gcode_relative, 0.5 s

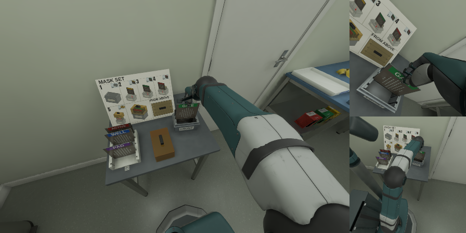R 179 645 196, 1 8 -100, 21 97 8, 0, tips 14 40 125, 24 52 126, 6 53 126. Base. Head 71 50. Camera -35 246 626, 21 61 -77, 95 -33 0

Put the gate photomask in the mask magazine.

G91 G1 X-2.9 Y1.1 Z-32.2 A-0.3 B0.7 C-0.5 S0.0
